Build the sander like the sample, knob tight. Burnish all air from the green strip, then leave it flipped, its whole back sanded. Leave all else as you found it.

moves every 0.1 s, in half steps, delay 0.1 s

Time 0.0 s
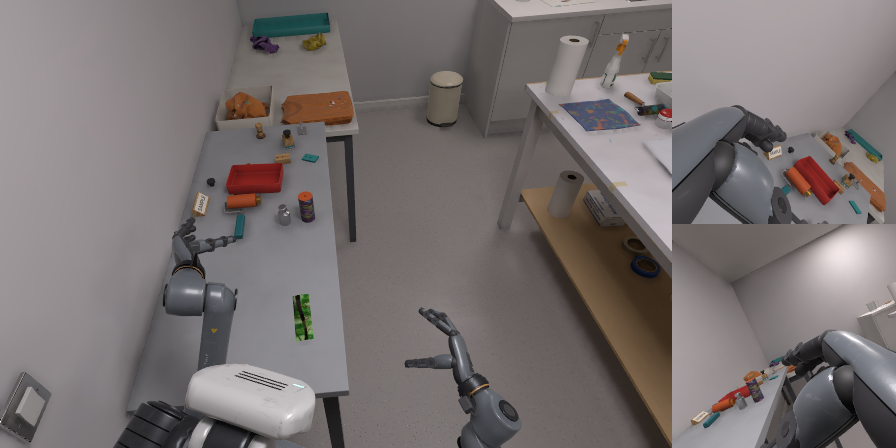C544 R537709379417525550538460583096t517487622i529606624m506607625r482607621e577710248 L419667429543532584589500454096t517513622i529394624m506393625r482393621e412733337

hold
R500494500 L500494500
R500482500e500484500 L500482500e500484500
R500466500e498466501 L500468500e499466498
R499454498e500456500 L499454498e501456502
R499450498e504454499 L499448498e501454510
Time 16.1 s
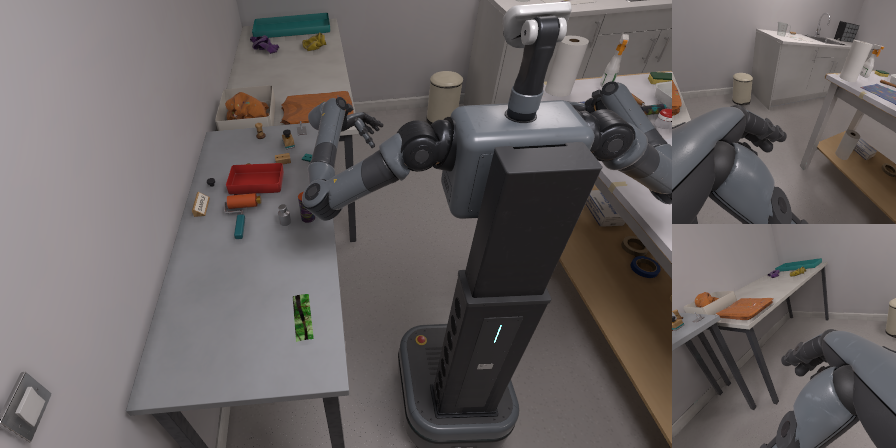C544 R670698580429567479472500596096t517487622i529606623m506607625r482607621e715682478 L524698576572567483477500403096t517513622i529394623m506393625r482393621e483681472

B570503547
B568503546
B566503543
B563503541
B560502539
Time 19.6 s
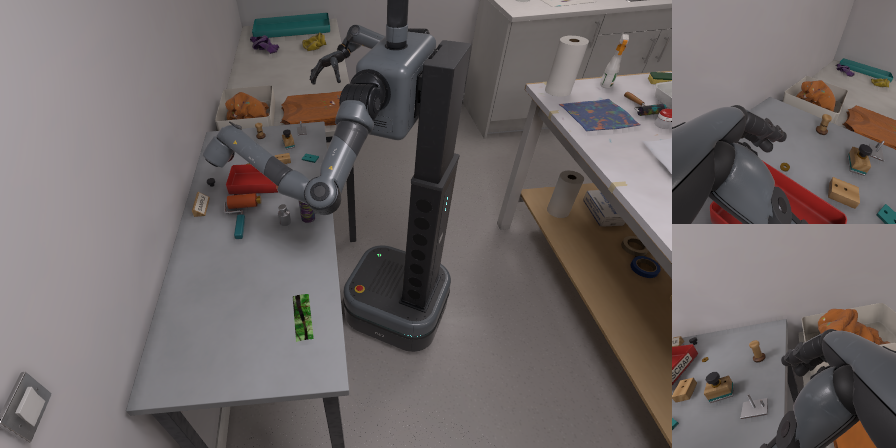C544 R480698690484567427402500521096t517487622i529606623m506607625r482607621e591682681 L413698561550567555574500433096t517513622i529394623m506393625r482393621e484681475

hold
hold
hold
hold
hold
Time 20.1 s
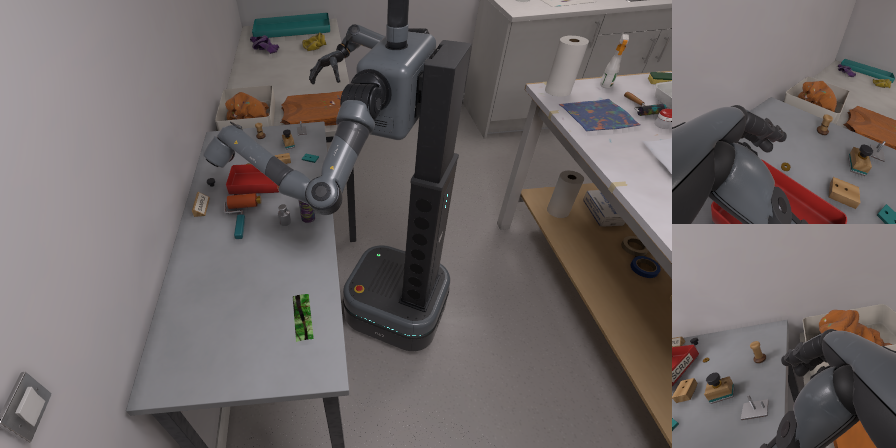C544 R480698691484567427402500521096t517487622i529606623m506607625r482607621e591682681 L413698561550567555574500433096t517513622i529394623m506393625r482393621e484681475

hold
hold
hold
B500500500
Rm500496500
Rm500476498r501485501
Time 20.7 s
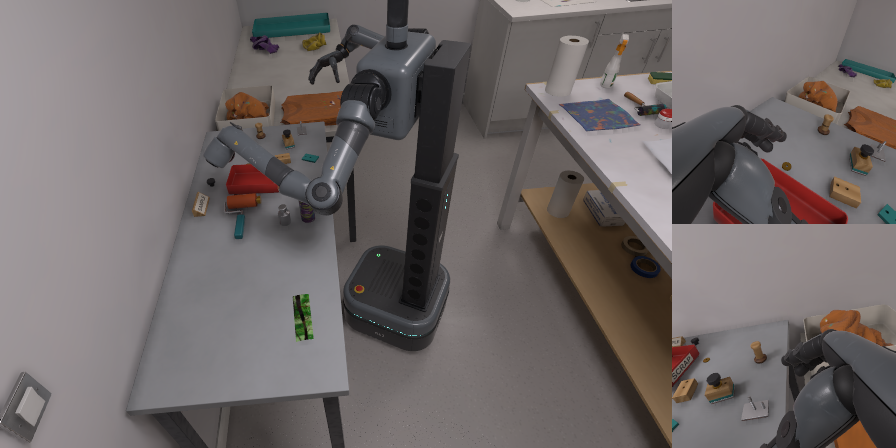C544 R480698690485567427402500521096t517487622i529606623m506607625r482607621e590682681 L413698560550567555574500433096t517513622i529394623m506393625r482393621e484681475

Rm500449481r504457493
Ri500499500m500444457r505438466
Rm500464457r503450449
Rm500486472r501476457
hold
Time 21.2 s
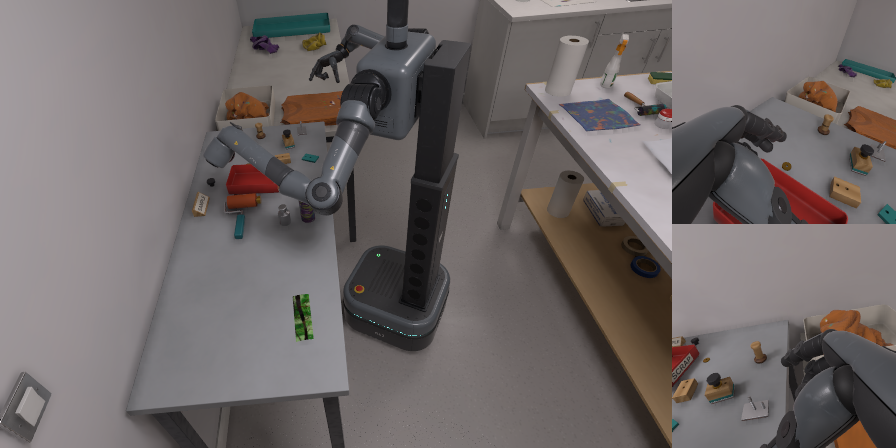C544 R480698690485567427402500521072t517487622i529605624m506546583r487541582e590682681 L413698560550567555574500433096t517513622i529394623m506393625r482393621e484681475

Rm500499494r500499493
Rt500501500i500496501m500500496r500500495
R498502492502496499500t500507502i499488502
R495504483504492501500t500512502i499484499r500501498
R489510466510486499500t500514501i499486496
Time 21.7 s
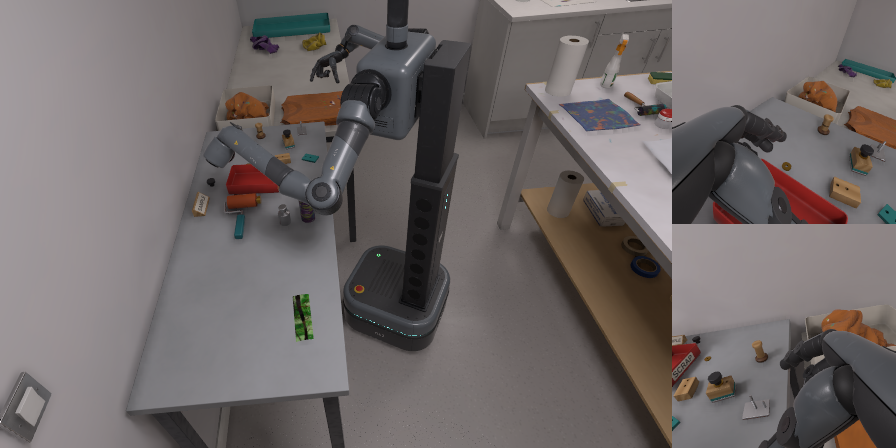C544 R480698689486567428402500519064t517490623i528597625m506544575r487540567e590682682 L413698560550567555574500433096t517513622i529394623m506393625r482393621e484681475

R484514448516480500500i499489490
R481518435518474499500t500506500i499490486
R481522428521470501500i500496493
R478522425523468500500t500501496i500497494
R478522423523468500500t500506492
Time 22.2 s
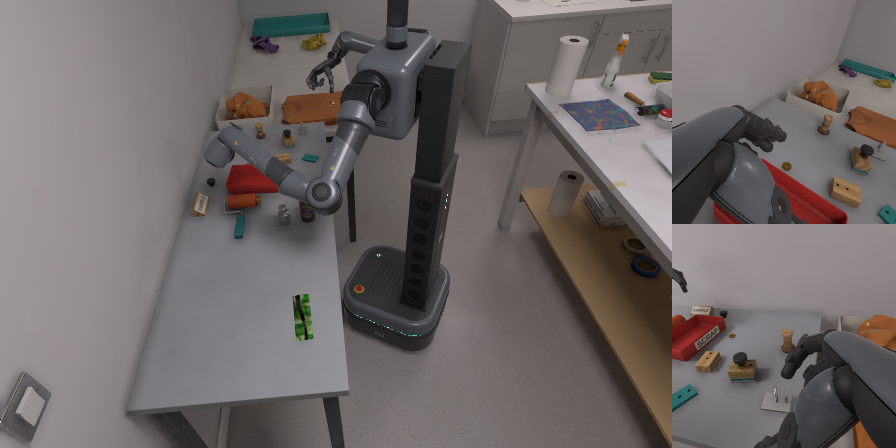C544 R475704672503580440400499493042t517503623i527580612m506544575r487540567e584682684 L413698560550567555574500433096t517513622i529394623m506393625r482393621e484681475

R480522425521468503500t500511484
R480522425522468505500t500511494i500496499m500500499r500500499
R480520423520470505500t500496502i500500499m500499500r500499500
R482520422520470507500t500499499r500500501
R482522424521468509500t500502497i500498499r500500501
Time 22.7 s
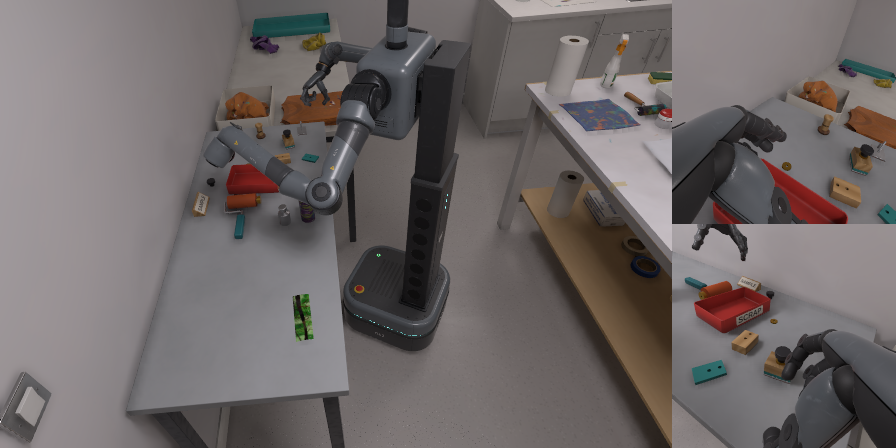C544 R471710654515589457406500467033t517511617i527577609m506544575r487540566e576683686 L413698560550567555574500433096t517513622i529394623m506393625r482393621e484681475

R482522424519468510500t501511495i500492498m500500497r500500498
R482522424518470512500t500501496i500501501m500501500r500500499
R482522424518470514500
R484522424518468514500t500497496r500500501
R484524424516468514500t500499498i500502500
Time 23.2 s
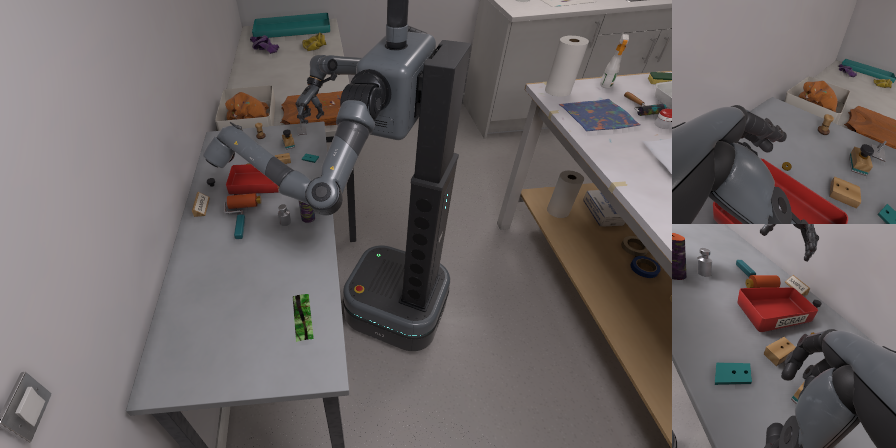C544 R466717634515597479420499441029t517515610i527577609m506544575r487540566e563686686 L413698560550567555574500433096t517513622i529394623m506393625r482393621e484681475

R484524424514470515500
R485524425515470517500
R486522429515470517500
R487520435512474513500
R491514451509480510500
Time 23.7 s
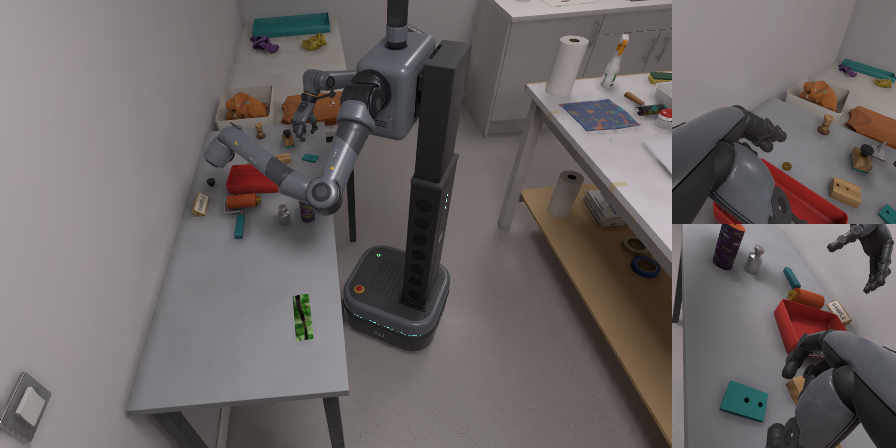C544 R462723615504600496440500420030t517515608i527578609m506544575r487540567e550690681 L413698560550567555574500433096t517513622i529394623m506393625r482393621e484681475

R494508469506488507500
R498504486503494505500
R501502496
hold
hold
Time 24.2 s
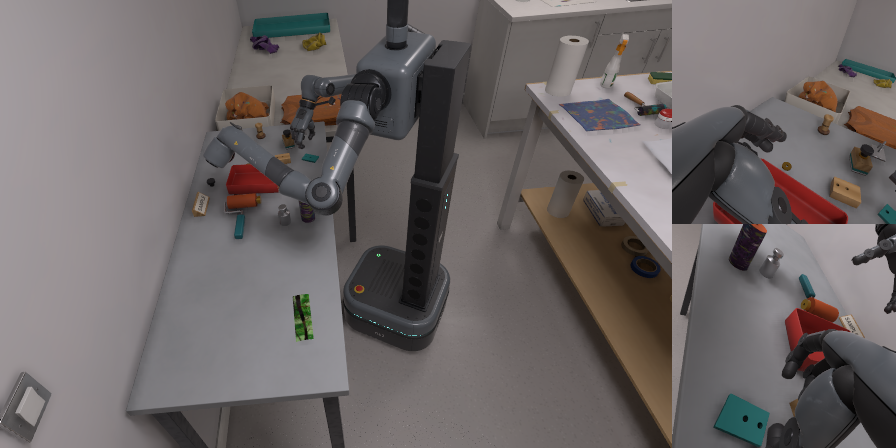C544 R461725609500600501447500415030t517515608i527578609m506544575r487540567e545692678 L413698560550567555574500433096t517513622i529394623m506393625r482393621e484681475

R502508499
R504520499
R508538498
R512554497
R510558497498500501500
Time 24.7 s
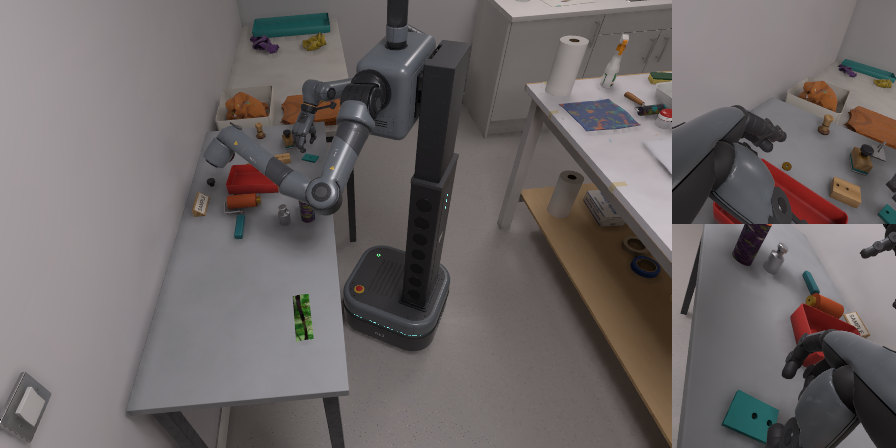C544 R462731609500600500447500415030t517515608i527578609m506544575r487540567e547693678 L413698560550567555574500433096t517513622i529394623m506393625r482393621e484681475

R507556496
R504542499
R502526499
R500512500
R500504500
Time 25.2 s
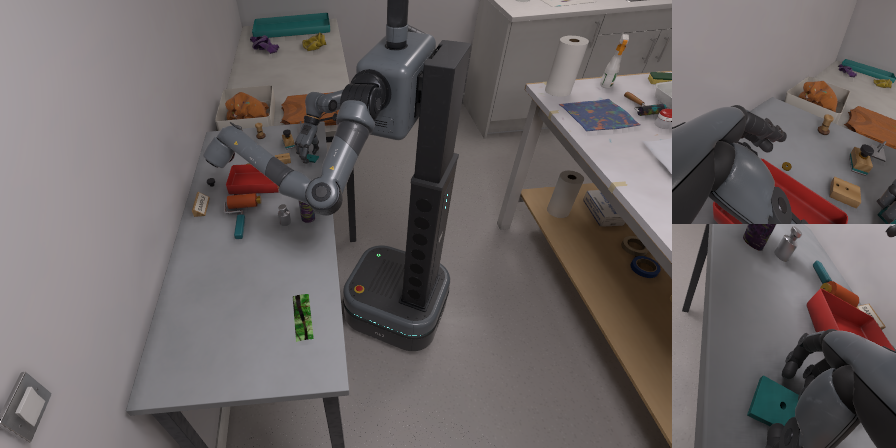C544 R463742608500600499447499415030t517515608i527578609m506544575r487540567e550696675 L413698560550567555574500433096t517513622i529394623m506393625r482393621e484681475

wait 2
R500502500
R500504500
R501508502
R501508502
R500508500
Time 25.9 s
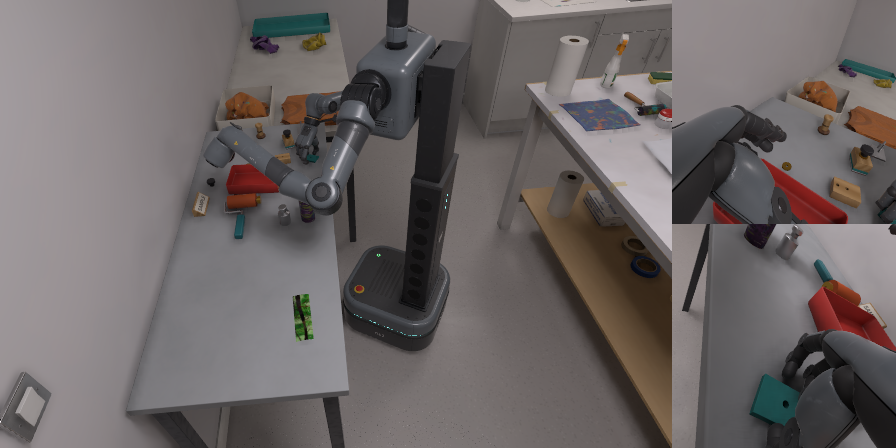C544 R463744608500600500447500415030t518515608i527578609m506544575r487540567e550696675 L413698560550567555574500433096t517513622i529394623m506393625r482393621e484681475

R500500500
hold
hold
hold
hold
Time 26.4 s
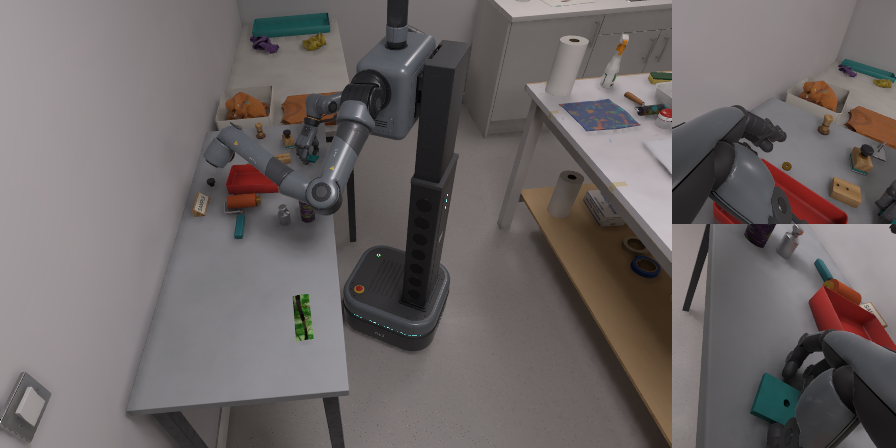C544 R463744608500600500447500415030t518515608i527578609m506544575r487540567e550696675 L413698560550567555574500433096t517513622i529394623m506393625r482393621e484681475

Rt499499500
Rt500505500i500495500
hold
Ri500495500
Rt500503500i500495500
Rt500503500i500495500
Rt500500499i500498499
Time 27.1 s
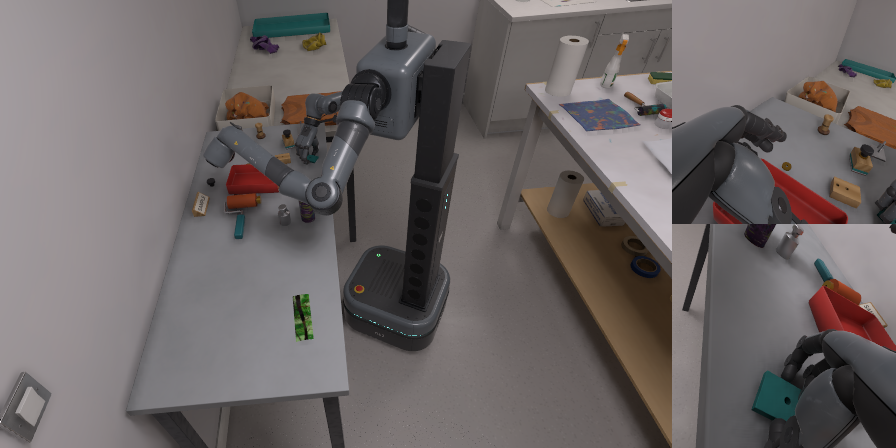C544 R463744608500600500447500415023t518519608i526573609m506544575r487540567e550696675 L413698560550567555574500433096t517513622i529394623m506393625r482393621e484681475

R500502500t500505498i499495497m500500497r500501498
Rt501510497i499491495r500500497
R500502500t501511497i499490496m500500497
R500502500t501512498i499489497m500500497r500500497
R500504500m500500497r500500497
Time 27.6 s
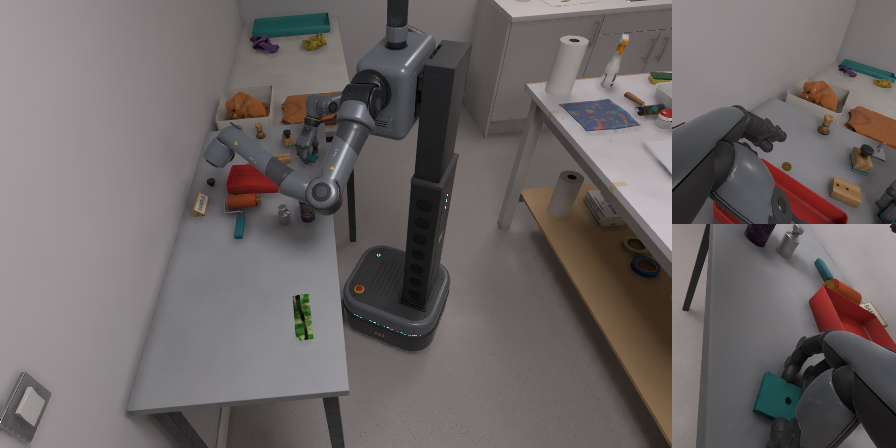C544 R463744609500600500447500415021t517520607i526571608m506544572r487540564e550696675 L413698560550567555574500433096t517513622i529394623m506393625r482393621e484681475

Rt502512498m500500497r500500497
R500504500i499488496m500500497r500500497
R500502500
Rm500500497r500501497
hold
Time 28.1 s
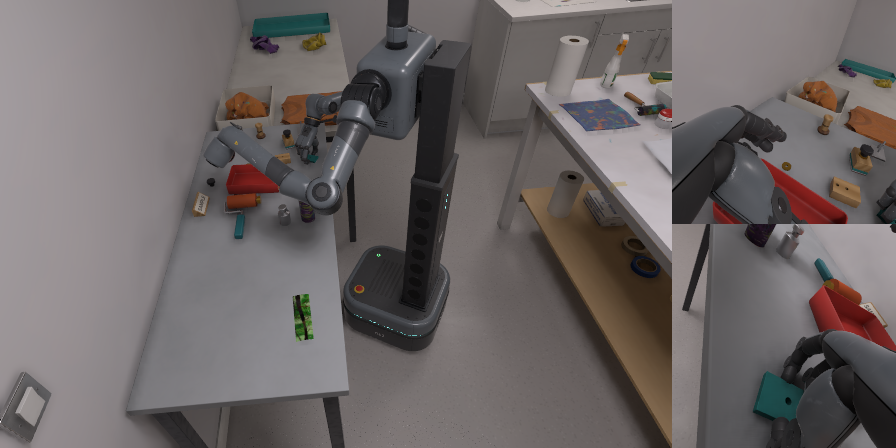C544 R463744608500600500447500415020t516521607i526571609m506544568r487540560e550696675 L413698560550567555574500433096t517513622i529394623m506393625r482393621e484681475

Rm500500497r500501498
hold
hold
R500490500m500501499r500501499
R501476502500502500500
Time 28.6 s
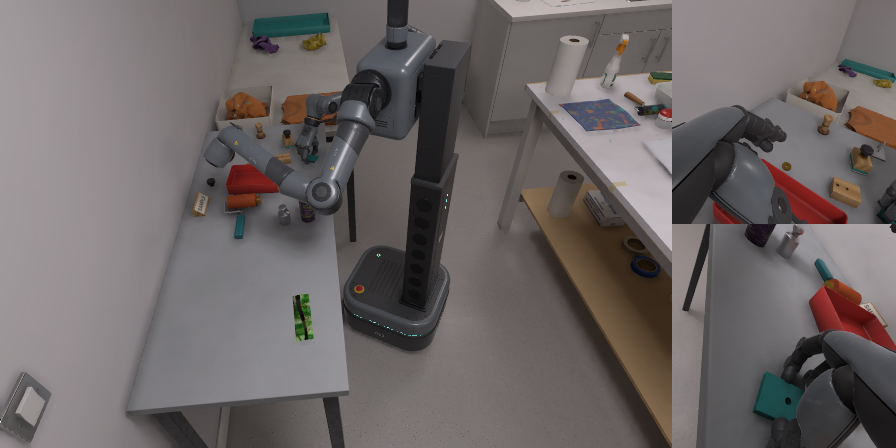C544 R463744608500600500447500415020t516521608i526571609m506544564r487542557e550696675 L413698560550567555574500433096t517513622i529394623m506393625r482393621e484681475

R497458511500506500500
R496446526500512500500
R492454548500522500500
R488468565499532498500
R486478572499536498500
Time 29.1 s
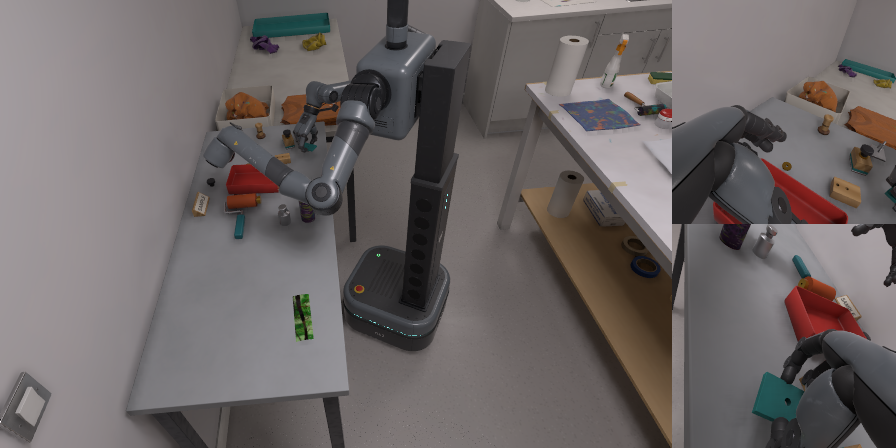C544 R462733616500600500436500423021t516521608i526571609m506545563r486542556e552693678 L413698560550567555574500433096t517513622i529394623m506393625r482393621e484681475

R486482574500536500500
R488482573500536500500
R488480573500536500500
R486478572500536500500
R486478572500536500500
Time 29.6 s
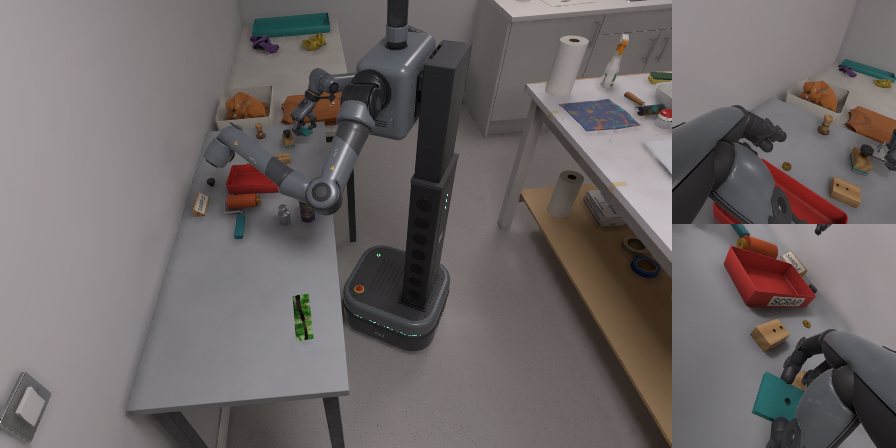C544 R458727636500600499414500449021t516521608i526571609m506545563r486542556e560691681 L413698560550567555574500433096t517513622i529394623m506393625r482393621e484681475

R486476574502536499500
R486476574502536499500
R486474572500536500500
R488474571500536500500
R489476567500534500500
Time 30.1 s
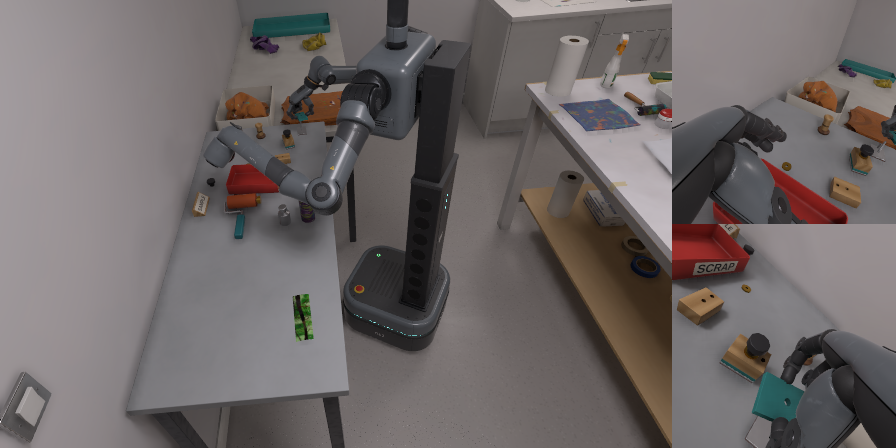C544 R454720655500600499402500480021t516521608i526571609m506545563r486542556e563690683 L413698560550567555574500433096t517513622i529394623m506393625r482393621e484681475

R490478558502530499500
R492484541502520499500
R494490524500512500500t503512496
R497496511500506500500
hold
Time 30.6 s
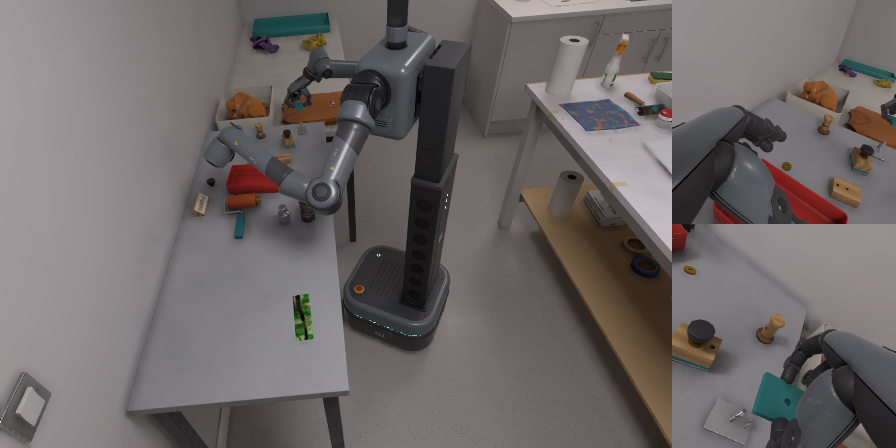C544 R452716667500600499400500501021t517521608i526571609m506545563r486542556e562689684 L413698560550567555574500433096t517513622i529394623m506393625r482393621e484681475

hold
R502510493
R502524485501500498500
R504544476501502496500
R505556470501502496500
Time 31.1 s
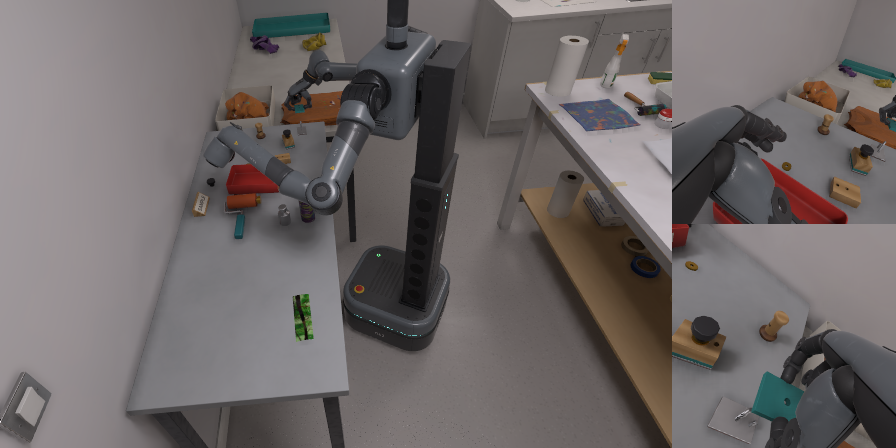C544 R452720665501600500400501501021t517521608i526571609m506545563r486542556e562690683 L413698560550567555574500433096t517513622i529394623m506393625r482393621e484681475

R505550478
R501536489
R501520498
hold
hold
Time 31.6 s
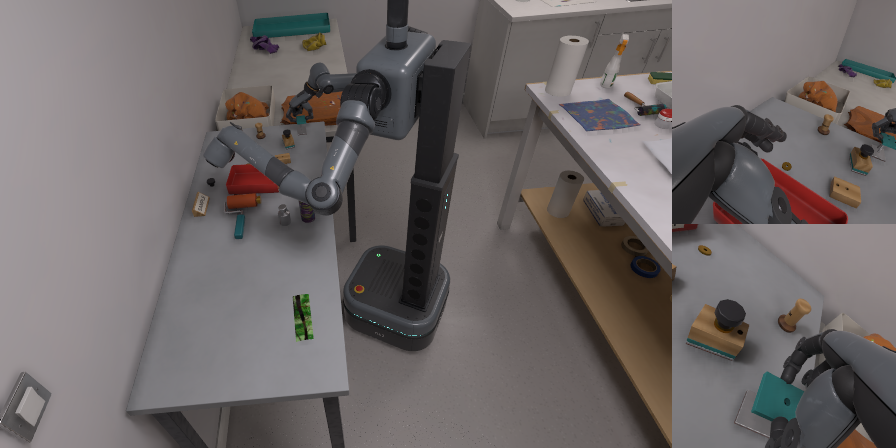C544 R453730662503600500400503502021t517521608i526571609m506545563r486542556e563693679 L413698560550567555574500433096t517513622i529394623m506393625r482393621e484681475

hold
R498500501499502498500
R497502503498502499500
R495506503
R495508505
R499508502
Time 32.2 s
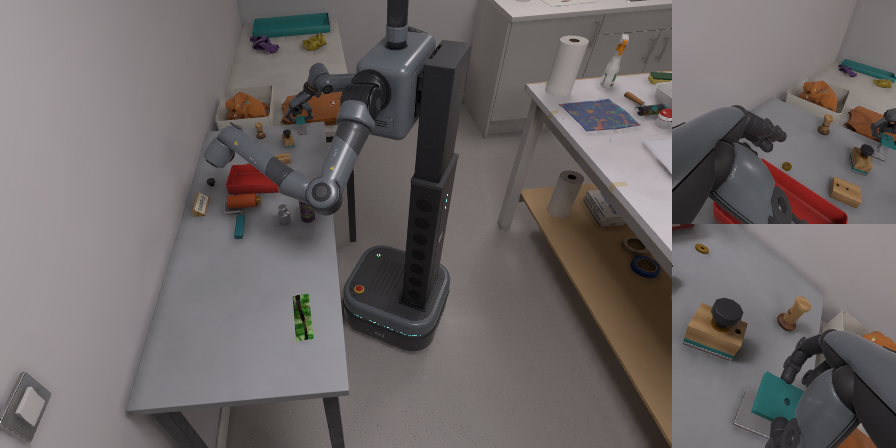C544 R452730662503600499400503503021t517521608i526571609m506545563r486542556e562693679 L413698560550567555574500433096t517513622i529394623m506393625r482393621e484681475

R502510499
R501510498
R502510499
R500510500
R500512500
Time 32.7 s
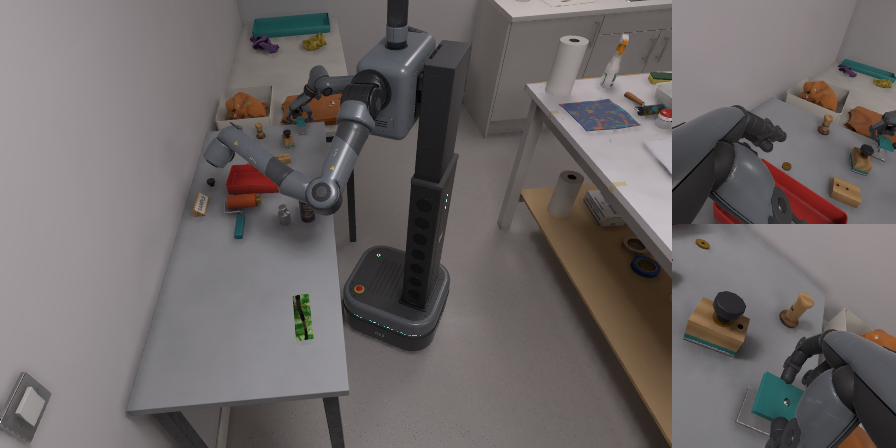C544 R452733662503600499400503503021t517521608i526571609m506545563r486542556e563694679 L413698560550567555574500433096t517513622i529394623m506393625r482393621e484681475

R500510500
R500510500
R500510500
R500512500
R500512500
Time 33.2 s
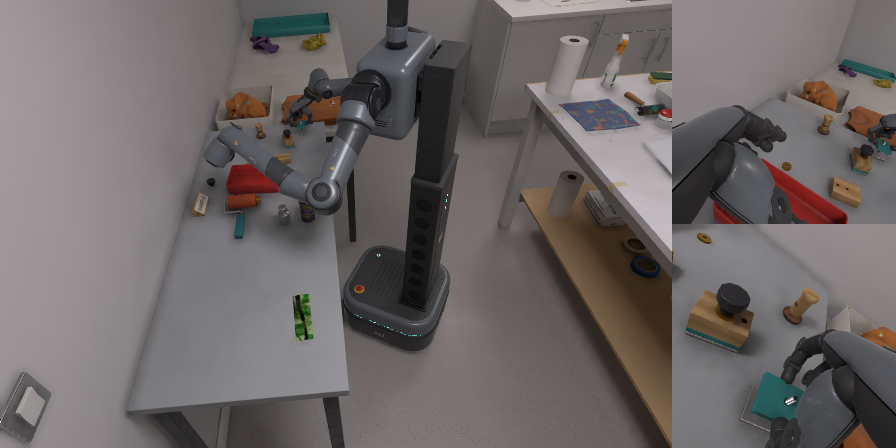C544 R452736662503600499400503503021t517521608i526571609m506545563r486542556e563695678 L413698560550567555574500433096t517513622i529394623m506393625r482393621e484681475

R500510500
R500510500
R502510499
R502510499
R500510500
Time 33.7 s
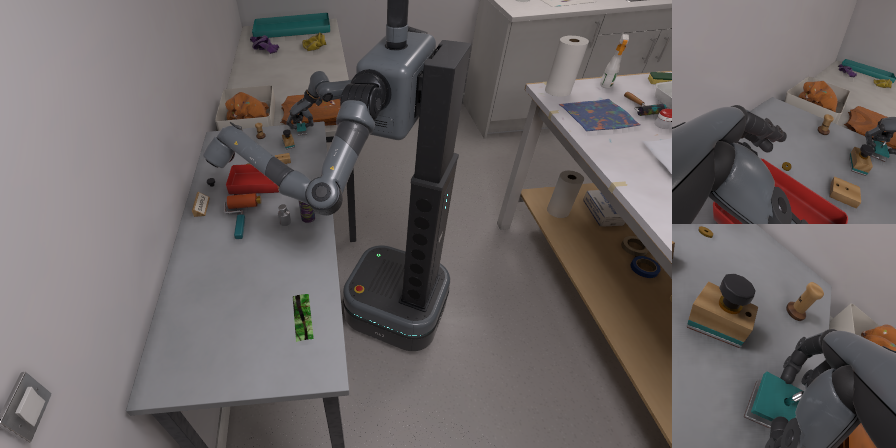C544 R452739662503600499400503503021t517521608i526571609m506545563r486542556e563695677 L413698560550567555574500433096t517513622i529394623m506393625r482393621e484681475

R500512500
R500512500
R500510500
R500508500
R500506500
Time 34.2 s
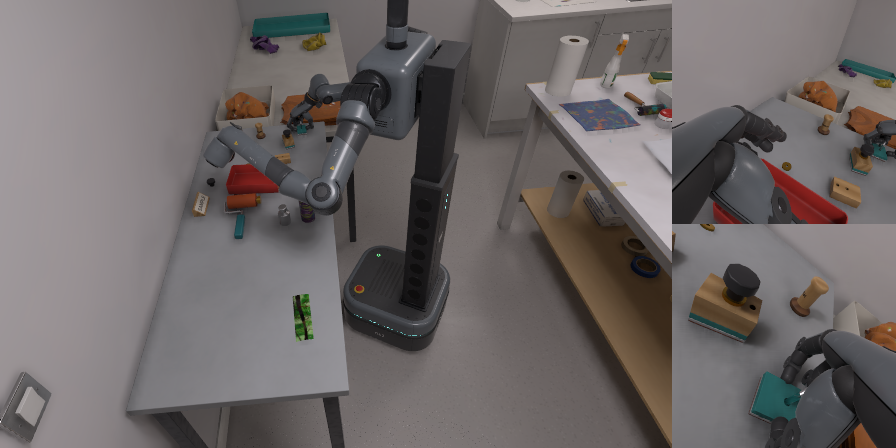C544 R452742662503600499400503503021t517521608i526571609m506545563r486542556e563696676 L413698560550567555574500433096t517513622i529394623m506393625r482393621e484681475

hold
R502504499
hold
R500500500
hold
Rt504512497i499488495
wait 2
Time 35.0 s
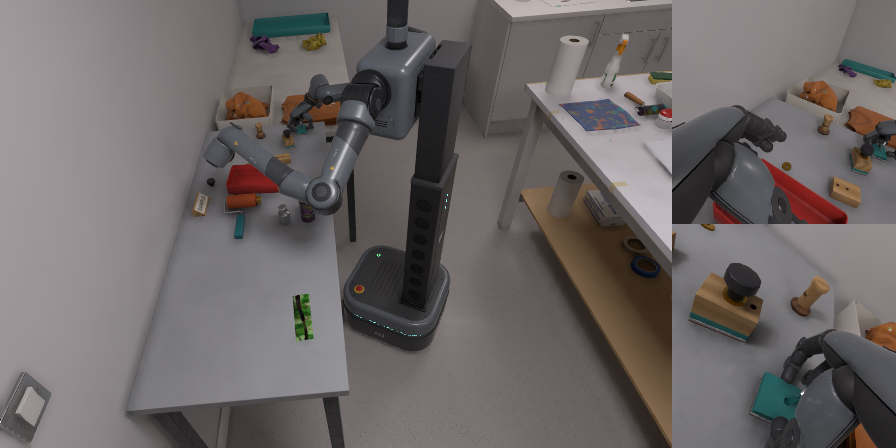C544 R452742662503600499400503503021t518521608i526571609m506545563r486542556e563696676 L413698560550567555574500433096t517513622i529394623m506393625r482393621e484681475

hold
Rt502510497i499490496
Rt501504499i500496499
Rt500499500i500501500
hold
Rt500498500i500502500
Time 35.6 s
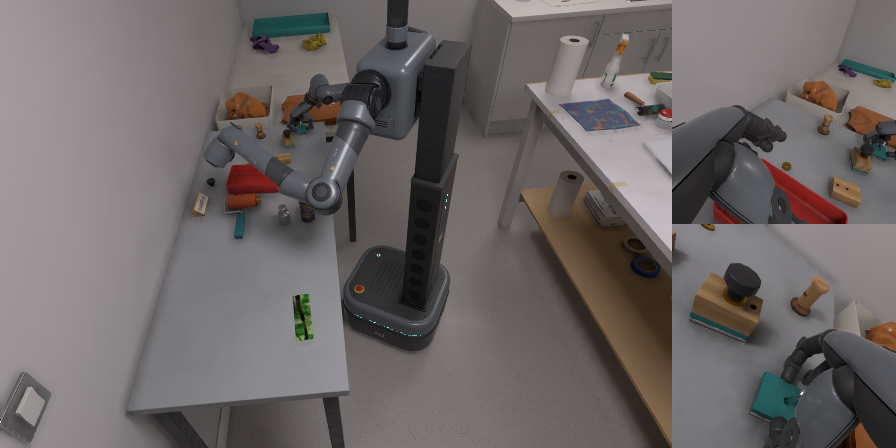C544 R452742662503600499400503503023t518520608i526572609m506545563r486542556e563696676 L413698560550567555574500433096t517513622i529394623m506393625r482393621e484681475

Rt500497500i500502500
Rt500495501i500505500m500500501r500500501
Rt500496500m500499505r500499505
Rt499498500m500498507r500497506
Rm500499507r500498507
Rm500500506r500499505
